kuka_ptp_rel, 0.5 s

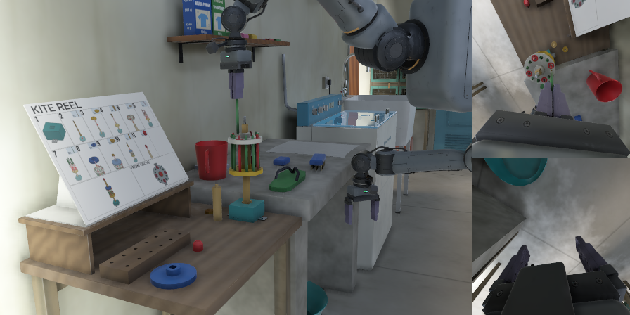R joints 9 -7 -40 76 -2 -88 42, 388 51 598, 0 0 -100, 0 -100 0, 94. L joints 10 132 -16 114 -68 37 37, 325 527 1063, 0 -1 -100, 97 26 0, 7. Torso joints 337. Base. Camera -897 925 1147, 93 -30 -21, -31 -95 -3

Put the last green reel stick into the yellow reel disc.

L: PTP_REL {A1 -2.48, A2 -4.56, A3 -2.40, A4 1.70, A5 2.97, A6 -6.53, A7 2.67}
L: GRIP(0.3)
